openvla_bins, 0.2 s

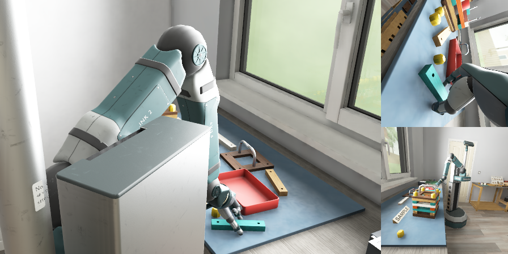R 139 275 1144, 50 82 29, 13 -40 91, 31, tips 14 13 125, 15 76 125, 6 43 73. Base. Camera 714, 3 -92 -38

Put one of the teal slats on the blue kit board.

128 128 128 128 128 128 84 129 129 128 128 128 128 128 128 128 128 128 128
